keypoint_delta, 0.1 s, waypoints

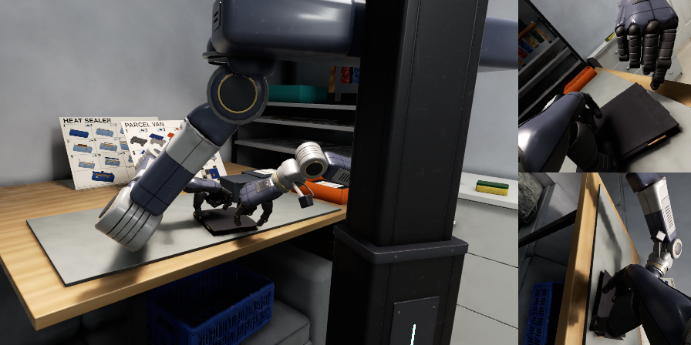R -12 316 890, -16 87 47, -97 -6 -23, 26, tips 15 19 125, 15 76 126, 6 44 74, -10 40 66, -21 39 60. L -107 330 980, 30 94 16, -83 34 -43, 26, tips 16 -19 106, 16 -75 107, 6 -43 74, -10 -40 66, -21 -39 59. Base. Camera 363, 1 20 98, 100 -4 0

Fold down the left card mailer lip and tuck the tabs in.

R498493516510510476517509488t500502499i500494499m500500500r500500500l500500499 L499504499506499503498501499t501500501i500500500m500500500l500500499 B500500500
